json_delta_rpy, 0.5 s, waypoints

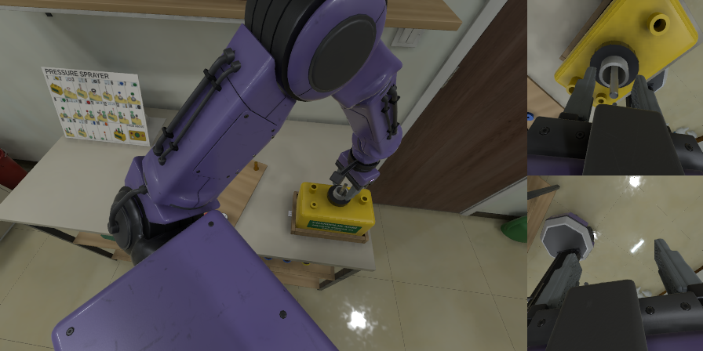R 416 -569 465, 0 0 -100, 0 -100 0, 94. L 485 134 209, -1 1 -100, -27 -96 -1, 47. Base. Head 48 56. Camera 98 53 746, 37 42 -83, 74 -67 0

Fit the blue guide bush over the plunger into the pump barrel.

{"right": {"position": {"x": 0.1, "y": 0.0, "z": 0.0}}, "left": {"position": {"x": -0.2, "y": 0.2, "z": 15.2}, "grip": 0.58}, "base": {"forward": 0.3, "left": 0.0, "turn_left": 0.0}}
